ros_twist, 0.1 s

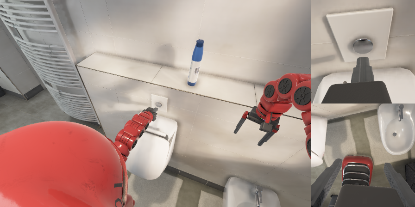R 638 -34 1169, 0 0 -100, 0 -100 0, 80. L 650 449 999, 85 25 -47, 28 -96 0, 0. Camera 148 52 1680, 56 44 -70, 62 -78 0

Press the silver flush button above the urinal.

right_twist: {linear: {x: 0.000, y: 0.000, z: 0.000}, angular: {x: 0.00, y: 0.00, z: 0.00}}
right_gripper: {position: 0.080}
left_twist: {linear: {x: 0.067, y: 0.020, z: -0.002}, angular: {x: 0.00, y: 0.00, z: 0.00}}
left_gripper: {position: 0.000}
